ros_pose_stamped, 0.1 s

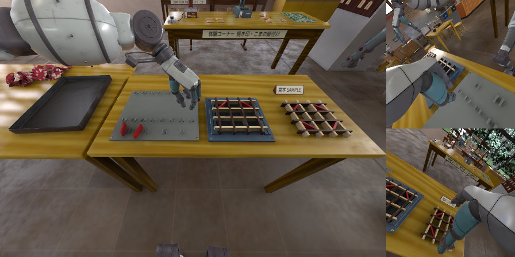R 593 -447 240, 0 0 -100, 100 0 0, 119, tips 21 -14 152, 30 130 154, 6 130 155. L 634 43 79, -1 -6 -100, 34 94 -5, 3, tips 21 -41 153, 24 -75 155, 9 -54 93. Base. Head 3 52. Camera 251 3 420, 61 3 -79, 4 -100 0
right_pose: {position: {x: 0.5930, y: -0.4472, z: 0.2401}, orientation: {x: -0.707, y: -0.707, z: -0.002, w: 0.000}}
right_gripper: {position: 0.1190}
right_thumb: {thumb_x: 0.0213, thumb_y: -0.0136, thumb_z: 0.1519}
right_index: {index_x: 0.0299, index_y: 0.1296, index_z: 0.1536}
right_middle: {middle_x: 0.0058, middle_y: 0.1303, middle_z: 0.1545}
left_pose: {position: {x: 0.6339, y: 0.0430, z: 0.0791}, orientation: {x: 0.171, y: 0.985, z: -0.028, w: 0.002}}
left_gripper: {position: 0.0032}
left_thumb: {thumb_x: 0.0212, thumb_y: -0.0412, thumb_z: 0.1530}
left_index: {index_x: 0.0236, index_y: -0.0753, index_z: 0.1553}
left_middle: {middle_x: 0.0087, middle_y: -0.0544, middle_z: 0.0928}
base: {forward: 0.0000, left: 0.0000, turn_left: 0.000}
head: {pan: 0.045, tilt: 0.909}

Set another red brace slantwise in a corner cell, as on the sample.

right_pose: {position: {x: 0.5931, y: -0.4467, z: 0.2402}, orientation: {x: -0.707, y: -0.707, z: -0.001, w: 0.000}}
right_thumb: {thumb_x: 0.0212, thumb_y: -0.0135, thumb_z: 0.1519}
right_index: {index_x: 0.0300, index_y: 0.1295, index_z: 0.1536}
right_middle: {middle_x: 0.0057, middle_y: 0.1302, middle_z: 0.1545}
left_pose: {position: {x: 0.6107, y: 0.0933, z: 0.0791}, orientation: {x: 0.132, y: 0.991, z: -0.019, w: 0.001}}
left_gripper: {position: 0.0031}
left_thumb: {thumb_x: 0.0211, thumb_y: -0.0409, thumb_z: 0.1530}
left_index: {index_x: 0.0234, index_y: -0.0753, index_z: 0.1552}
left_middle: {middle_x: 0.0080, middle_y: -0.0543, middle_z: 0.0922}
base: {forward: -0.0001, left: 0.0000, turn_left: 0.000}
